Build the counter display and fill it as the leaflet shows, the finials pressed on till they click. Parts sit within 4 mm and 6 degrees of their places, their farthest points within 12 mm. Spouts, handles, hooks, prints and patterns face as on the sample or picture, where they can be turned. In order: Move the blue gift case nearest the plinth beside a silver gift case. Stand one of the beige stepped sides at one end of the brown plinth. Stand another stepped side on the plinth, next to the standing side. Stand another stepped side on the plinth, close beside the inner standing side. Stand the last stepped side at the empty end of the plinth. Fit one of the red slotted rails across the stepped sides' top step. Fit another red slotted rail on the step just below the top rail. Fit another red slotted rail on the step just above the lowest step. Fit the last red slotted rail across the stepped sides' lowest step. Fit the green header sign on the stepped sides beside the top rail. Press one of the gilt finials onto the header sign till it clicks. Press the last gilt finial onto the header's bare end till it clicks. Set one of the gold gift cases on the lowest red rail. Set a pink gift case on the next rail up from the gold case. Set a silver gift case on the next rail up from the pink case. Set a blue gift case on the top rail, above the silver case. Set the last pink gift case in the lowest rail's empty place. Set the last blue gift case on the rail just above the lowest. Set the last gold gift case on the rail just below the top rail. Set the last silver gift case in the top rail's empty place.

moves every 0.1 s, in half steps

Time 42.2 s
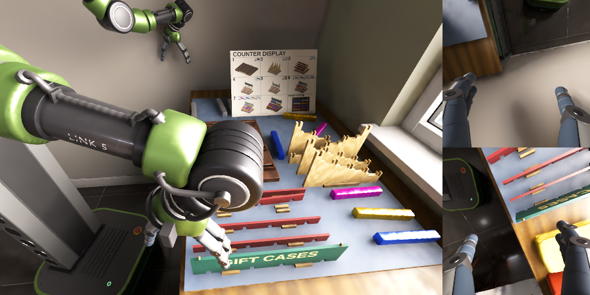C539 R485595296500600500598500482126t500425646i512574647m488574647e422508304 L435584543500600500402500518126t500575645i512426647m488426647e401526470

R496498499t500501500i500499500m500499500 L497498498t500499500i500501500m500501500
R495500497498498499500t500509500i500491500m500491500 L497494498t500491500i500509500m500509500
R495502494498494499500t500512500i500488500m500488500 L498488496t500488500i500512500m500512500
R493510485496488495500t500511499i500489499m500489499 L500492490502504497500t500489500i500511500m500511500
R492518477494480491500t500510499i500490499m500490499 L500508483502506494500t500489500i500511500m500511500
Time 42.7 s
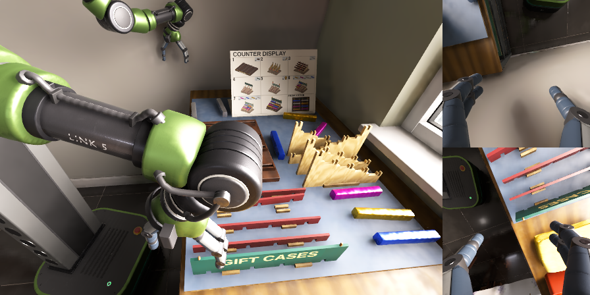C539 R485595295501600499599499485108t500437646i512562647m488562647e422509304 L435583543500600500402500518109t500564646i512438647m488438647e401527470

R488526469491472489500t500511500i500489500m500489500 L502532470503510492500t500489500i500511500m500511500
R483530461490464486500t500512500i500488500m500488500 L502554460503512490500t500489500i500511500m500511500
R477530457490458486500t500512500i500488500m500488500 L505572442505516486500t500489500i500511500m500511500
R471528455490456486500t500512500i500488500m500488500 L506586423504516483500t500489500i500511500m500511500
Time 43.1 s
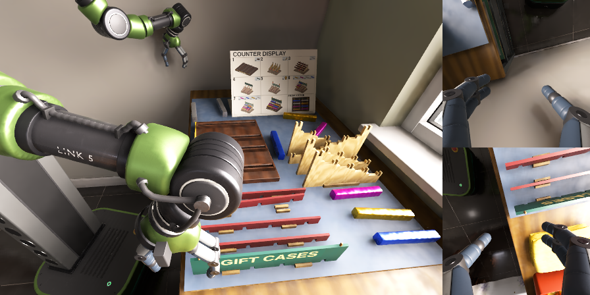C539 R484600290508600495600492503080t500450645i512548647m488548647e415517305 L436591538505600502403505524083t500550646i512451647m488451647e397531463

R461522455490456486500t500512500i500488500m500488500 L507588404503516485500t500489500i500511500m500511500
R452518456490454486500t500512500i500488500m500488500 L506580389502512484500t500489500i500511500m500511500
R440508457492454487500t500512500i500488500m500488500 L505566376499510487500t500489500i500512500m500512500
R427498458495454489500i500493500m500493500 L502552366498506489500t500488500i500512500m500512500
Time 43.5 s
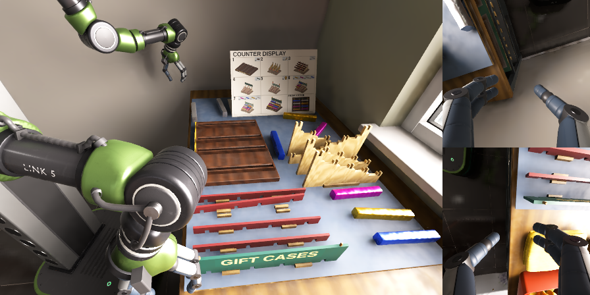C539 R477603283517598494595485529052t500465646i512534647m488534647e401529306 L438604521514599502406512532056t500537646i512464647m488464647e389539449

R411482459496454492500t500512497i500490498m500490498 L501540361495504489500t500494499i500504499m500504499
R396470460495452497500t500503500i500496500m500496500 L500532358495500489500t500479494i500516496m500516496
R383458461496454499500t500511498i500492499m500492499 L500526355t500494499i500504499m500504499
R377450462497456505500t500524492i500481495m500481495 L497520356496498492500t500482495i500515497m500515497
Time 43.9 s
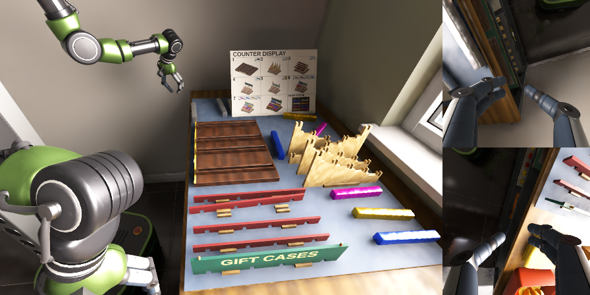C539 R462600276522598497583483553035t500474645i512526646m488526646e381539307 L439610498519598501407518533026t500520643i512477645m488477645e380544435

R376444461498460506500t500506499i500495499m500495499 L496516354495498494500t500507503i500497502m500497502
R379440460499462509500t500490503i500506502m500506502 L494514356493498493500
R380436461499462512500 L493510355493496493500
R382432463500464514500 L492508357493496493500
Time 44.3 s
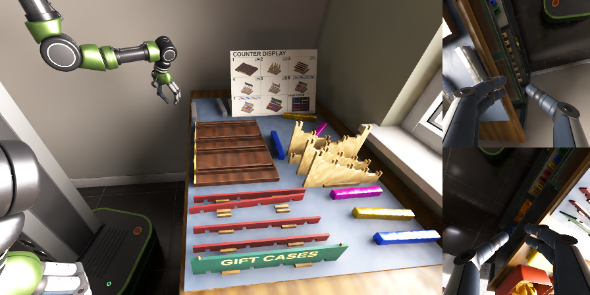C539 R445592270519598501572486568026t500479644i512522646m488522646e364544310 L439613478522598499407521531032t500525645i512476646m488476646e369545425

R381430467500466514500 L487504356493496493500
R380432469498466516500t500499500 L486502358493496493500
R378436472498464516500 L482498357492494494500
R373444471498462516500 L479496357492494494500
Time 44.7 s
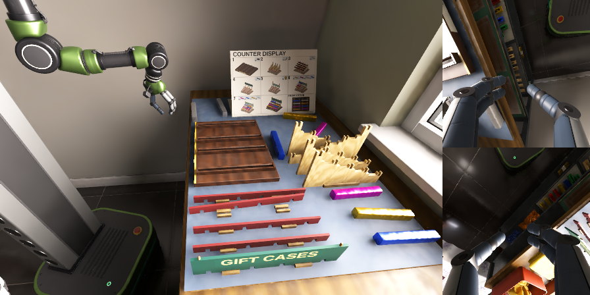C539 R424579264510599503556492583036t500473645i512526647m488526647e353545313 L437614451526596497408526528036t500527646i512474647m488474647e358545421

R372456473497460515500 L473492358490494493500
R374466474494460513500 L468488359489496492500
R384478476493464510500 L461484362487496491500
R400486478493468507500 L454478364486496492500
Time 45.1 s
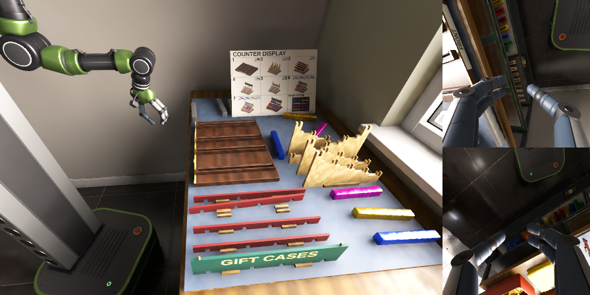C539 R403573259502600502537497593036t500473645i512526647m488526647e341545320 L433612428530595493408531523036t500527646i512474647m488474647e347543423

R424492483495476504500 L449474368484494491500
R447496489496482502500 L445470370483494490500
R470498494 L444470382483494490500
R485500497 L448470394483496490500
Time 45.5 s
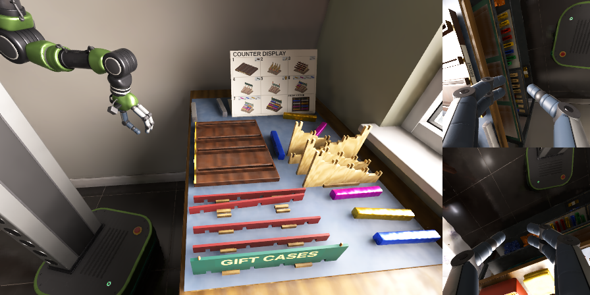C539 R394572256501600501526499597036t500473645i512526647m488526647e335544326 L426608409535593488409537519036t500527646i512474647m488474647e338540431

L456476417486498492500
L466482441489498495500
L479488463
hold
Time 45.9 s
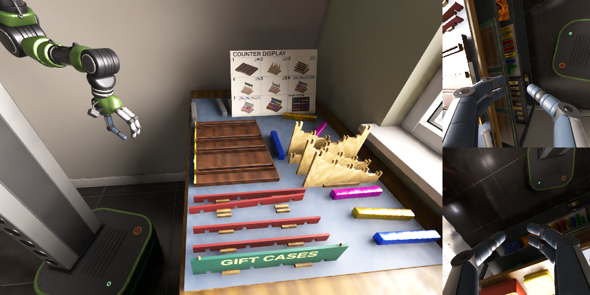C539 R392572256500600500525500597036t500473645i512526647m488526647e335544326 L419604395539590483410542514036t500527646i512474647m488474647e335539439

hold
hold
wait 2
B500500502
B501498506
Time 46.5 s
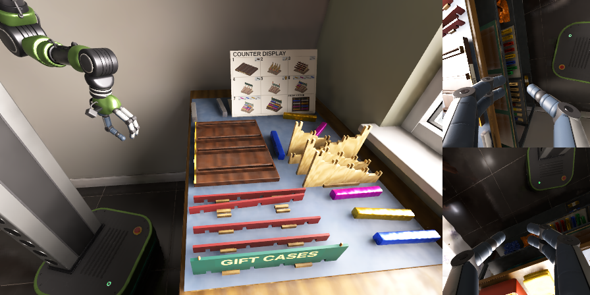C539 R393572256500600500525500597036t500473645i512526647m488526647e335544326 L419604394539590482410542514036t500527646i512474647m488474647e335538440

B501497512
B502495518
B502494524
B503492530
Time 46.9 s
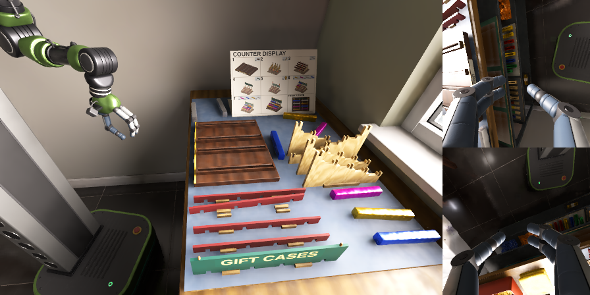C539 R399572257500600500520500598036t500473645i512526647m488526647e338544324 L418604397540590484410542509036t500527646i512474647m488474647e332539437

B504491536
B505489541
B505488547
B505487552
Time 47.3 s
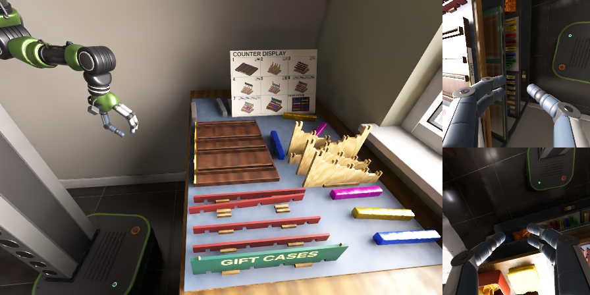C539 R413572261500600500508500600036t500473645i512526647m488526647e345544320 L416604401542590489409542498036t500527646i512474647m488474647e326539432

B506485557
B507484561
B507483566
B507483569
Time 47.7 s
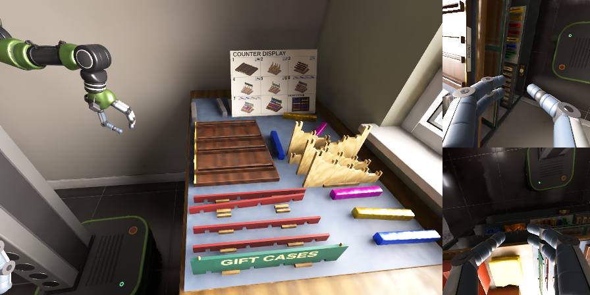C539 R434572269500600500490500600036t500473645i512526647m488526647e356544315 L411604408543590496411542482036t500527646i512474647m488474647e317539422

B508481573
B509481576
B509480580
B509479582
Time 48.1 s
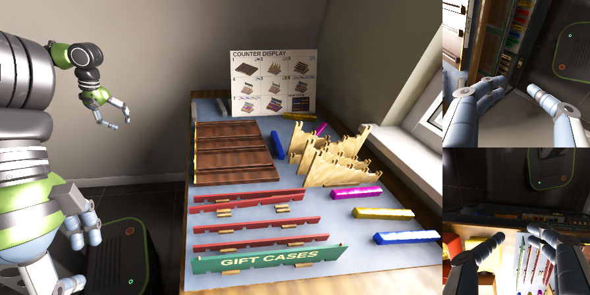C539 R457572284500600500468500595036t500473645i512526647m488526647e371544312 L404604415543590506417542463036t500527646i512474647m488474647e309539407

B509478584
B510478585
B510478586
B510478587
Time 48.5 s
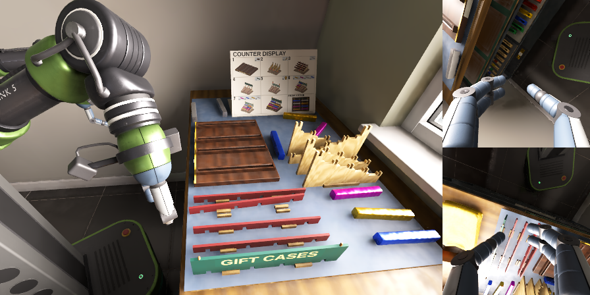C539 R476572304500600500449500586036t500473645i512526647m488526647e388544312 L396604419541590515427542446036t500527646i512474647m488474647e305539389

B510478588
B510478588
B510478587
B510478586
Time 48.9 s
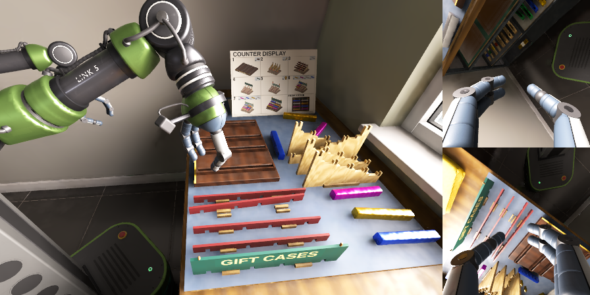C539 R494572336500600500426500567036t500473645i512526647m488526647e405544317 L384604423535590526446542427036t500527646i512474647m488474647e305539370

B510478585
B510479584
B509480581
B509480578
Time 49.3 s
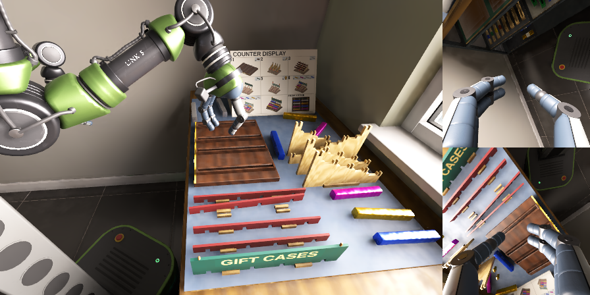C539 R501572366500600500412500547036t500473645i512526647m488526647e419544326 L373604424527590534466542416036t500527646i512474647m488474647e309539353

R497498500 B508481575
B508482572
B507483568
B507483564
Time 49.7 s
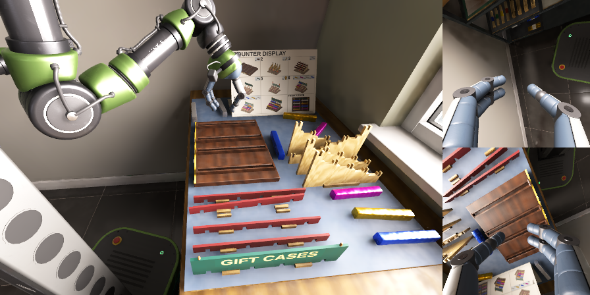C539 R501572392500600500404500527036t500473645i512526647m488526647e430544336 L363604422519590539484542411036t500527646i512474647m488474647e317539339

B507485560
B506486556
B505487550
B505488545
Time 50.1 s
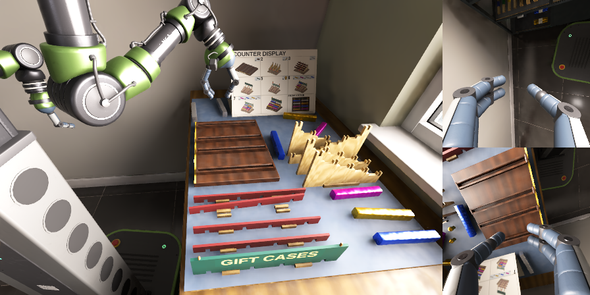C539 R498572411500600500401500512036t500473645i512526647m488526647e436544346 L357604419513590541498542409036t500527646i512474647m488474647e324539330

B504490540
B503491534
B503493528
B503494522
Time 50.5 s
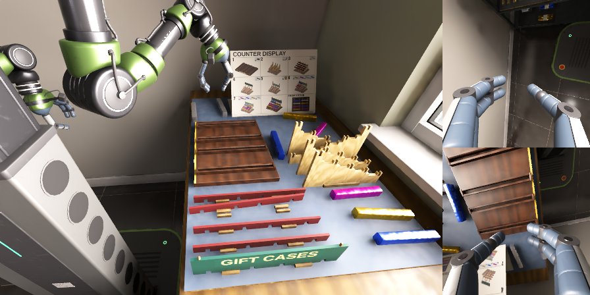C539 R493572425500600500400500500036t500473645i512526647m488526647e439544352 L353604416508590543509542410036t500527646i512474647m488474647e330539324

B502496516
L498500499 B501497510
hold
hold
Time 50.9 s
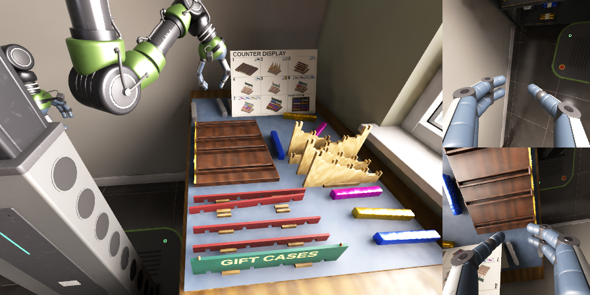C539 R492572430500600500400500497036t500473645i512526647m488526647e440544354 L352604416506590543512542410036t500527646i512474647m488474647e332538323

hold
R508504496
R520510492
R545522485
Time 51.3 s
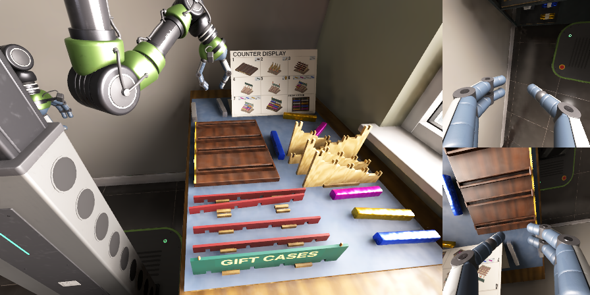C539 R493573429500600500400500497036t500473645i512526647m488526647e440544354 L351604416507590543512542410036t500527646i512474647m488474647e332538323

R567532479
R590544473
R606552468
R617558463
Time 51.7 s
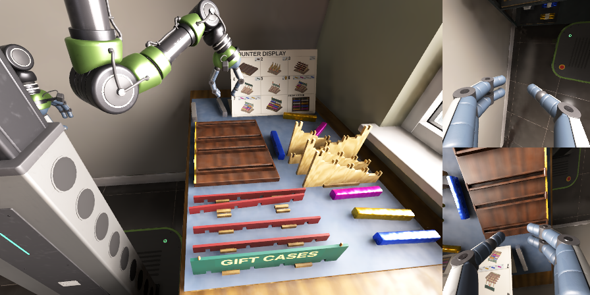C539 R505579425499600500400499497036t500473645i512526647m488526647e438544358 L352604416507590543512542410036t500527646i512474647m488474647e332538323

R623560462
R623562462
R623560462
R623560462
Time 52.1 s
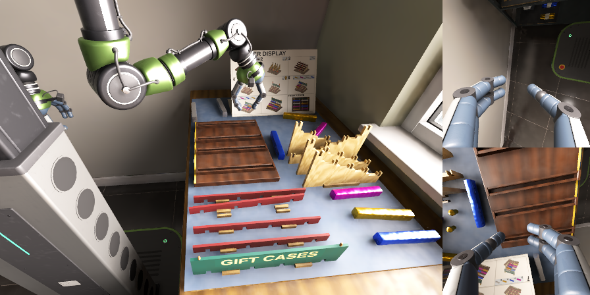C539 R525589420499600500400499497036t500473645i512526647m488526647e442545365 L352604416507590543512542410036t500527646i512474647m488474647e332538323

R623562462500502497500
R620562463
R614562464
R598560469
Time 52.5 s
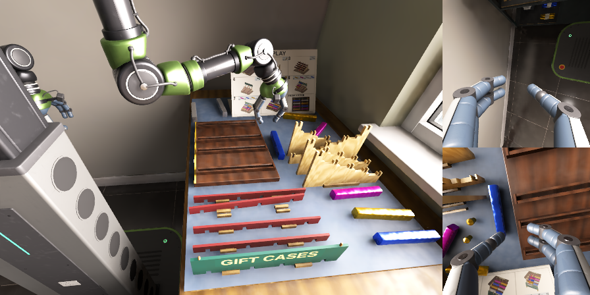C539 R545599414499600500400499498036t500473645i512526647m488526647e452545372 L352604416507590543512542410036t500527646i512474647m488474647e332538323

R579558475
R549550486
R523540492
R508526496
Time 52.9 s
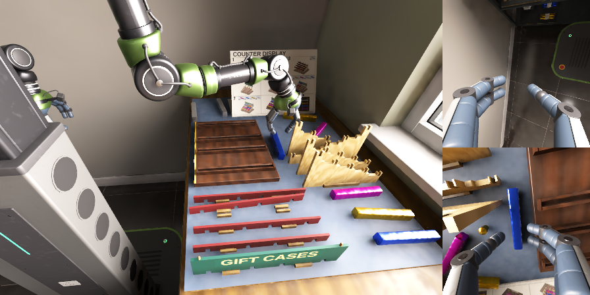C539 R555608411499600500400499498036t500473645i512526647m488526647e460545375 L352604416506590543512542410036t500527646i512474647m488474647e332538323

hold
hold
hold
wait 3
R496496499
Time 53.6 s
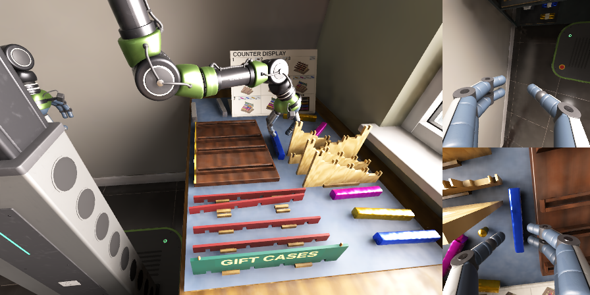C539 R556610411500600500400500498036t500473645i512526647m488526647e460544375 L352604416506590543512542410036t500527646i512474647m488474647e332538323

hold
hold
hold
hold
R498506499
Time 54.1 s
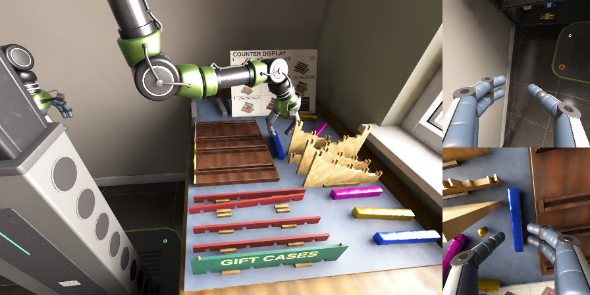C539 R555610411500600500400500498036t500473645i512526647m488526647e460545375 L352604416506590543512542410036t500527646i512474647m488474647e332538323

R498514499
R498528496
R498538496
R498544496500498500500
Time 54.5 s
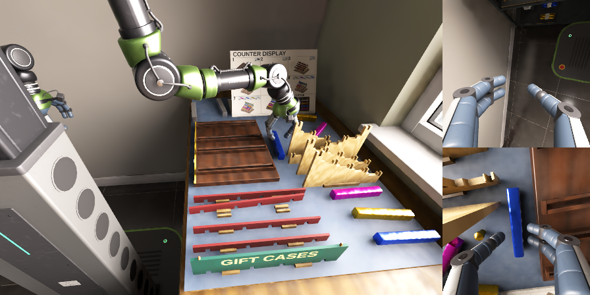C539 R555615411500600500400500498036t500473645i512526647m488526647e460544375 L352604416506590543512542410036t500527646i512474647m488474647e332538323

R498544499
R498536499
R498528499
R498518499
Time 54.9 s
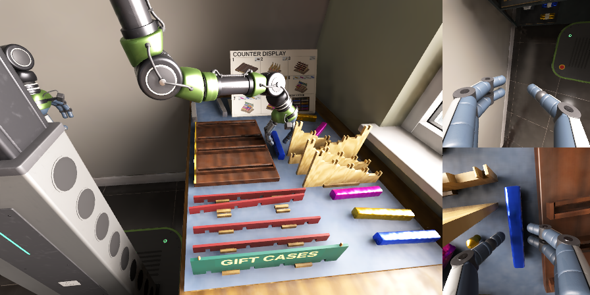C539 R555621411500600500400500497036t500473645i512526647m488526647e461544376 L352604416506590543512542410036t500527646i512474647m488474647e332538323

R498508499
hold
Rt500504500i500496500m500496500
Rt500505500i500495500m500495500
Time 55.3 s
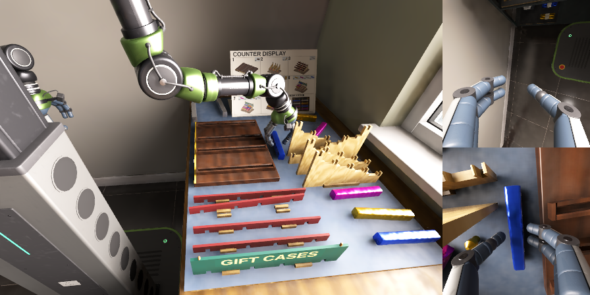C539 R555621411500600500400500497033t500475645i512524647m488524647e461544376 L352604416506590543512542410036t500527646i512474647m488474647e332538323

Ri500495500m500495500
Rt500505500i500495500m500495500
Rt500505500i500495500m500495500
Rt500505500i500495500m500495500
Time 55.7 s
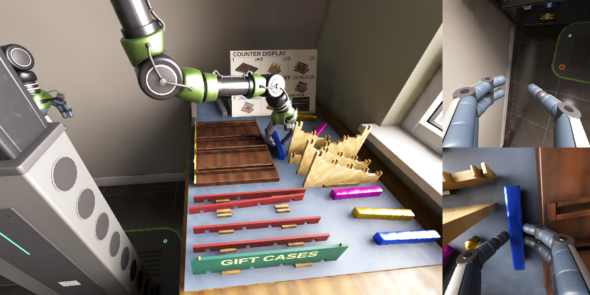C539 R555621411500600500400500497021t500480646i512519647m488519647e461544376 L352604416506590543512542410036t500527646i512474647m488474647e332538323

Rt500499500i500498500m500495500
Rt500503499i500498499m500498499
Rt500507497i500495498m500496498
Rt500512496i500492497m500493497
hold
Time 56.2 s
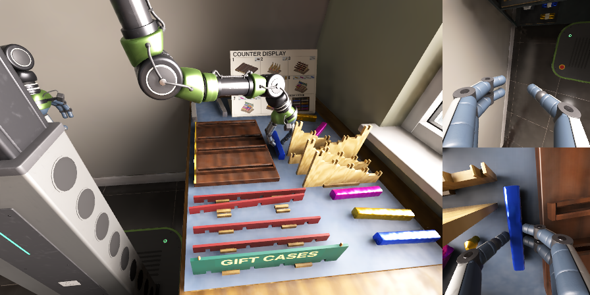C539 R555621411500600500400500497019t500481645i512518646m488518646e461544376 L352604416506590543512542410036t500527646i512474647m488474647e332538323

R498488499m500492497
R494476501i500492497
R483460510
R469450522
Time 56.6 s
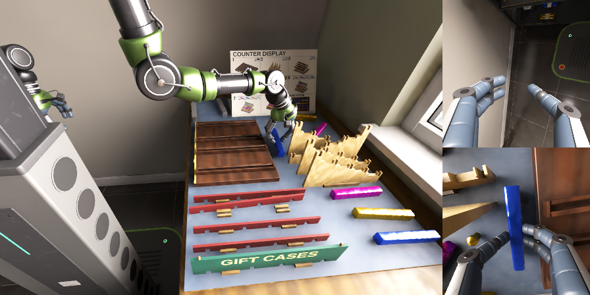C539 R554618412500600500400500497018t500482645i512518646m488517646e460544376 L352604416506590543512542410036t500527646i512474647m488474647e332538323

R445444542499498502500
R424444559
R406450570500496503500
R398454577500496503500
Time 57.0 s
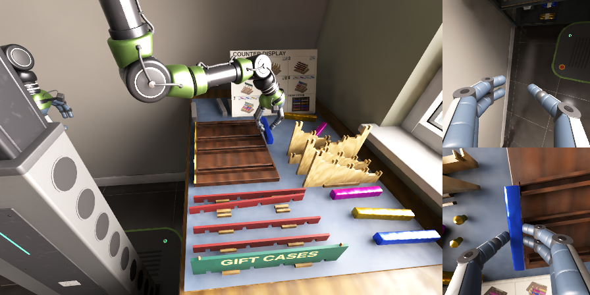C539 R542609421499600500400499496018t500482645i512518646m488517646e454545374 L352604416506590543512542410036t500527646i512474647m488474647e332538323

R393462581499496504500
R390466582499496504500
R392474583
R391480584502496504500
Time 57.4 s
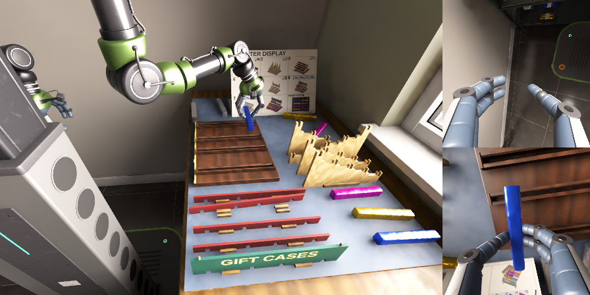C539 R527604433498600499400498494018t500482645i512518646m488517646e449545371 L352604416506590543512542410036t500527646i512474647m488474647e332538323

R392486586
R393492588501496506500
R395500589
R397508593499496504500
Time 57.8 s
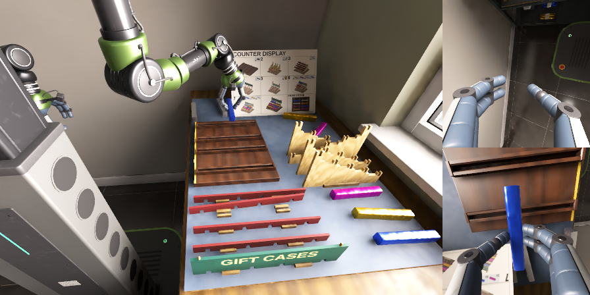C539 R507603449496600499400496492018t500482645i512518646m488517646e449545372 L352604416506590543512542410036t500527646i512474647m488474647e332538323

R399516593
R401522594499498504500
R407528593502498504500
R412534589502498504500
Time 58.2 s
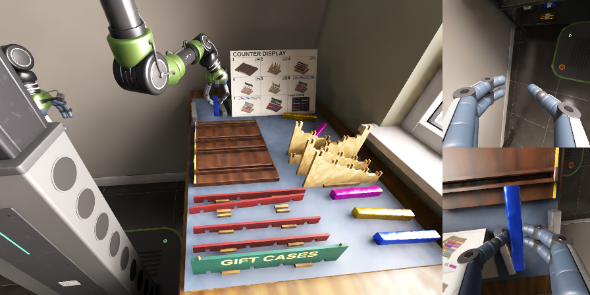C539 R491607464495600499401495490018t500482645i512518646m488517646e451545380 L352604416506590543512542410036t500527646i512474647m488474647e332538323

R425542577502498504500
R443544560500498503500
R463542538
R480534518
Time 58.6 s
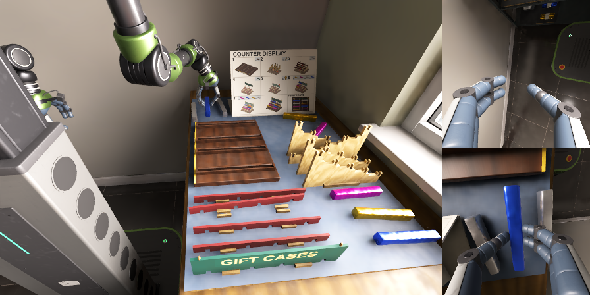C539 R482614474493600498401493489018t500482645i512518646m488517646e451544389 L352604416506590543512542410036t500527646i512474647m488474647e332538323

R492522504
hold
hold
hold
hold
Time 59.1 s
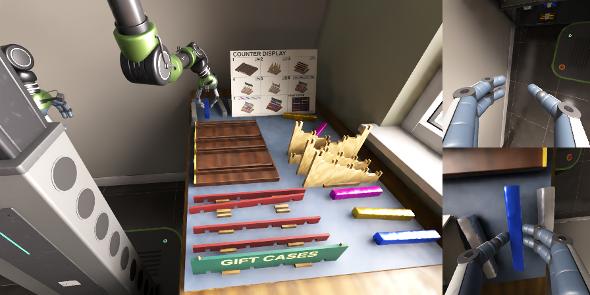C539 R481616474493600499401493489018t500482645i512518646m488517646e451543390 L352604416506590543512542410036t500527646i512474647m488474647e332538323

hold
R501500498497500500500
R502502501493500500500
R503506502491500499500
R502510501
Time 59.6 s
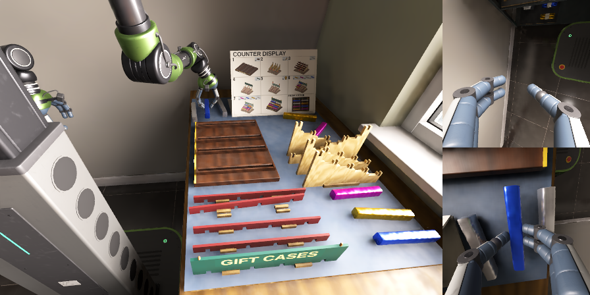C539 R482617474493600496401493489018t500482645i512518646m488517646e452543392 L352604416506590543512542410036t500527646i512474647m488474647e332538323

R500512500
R500512497
R500512497
R500512497
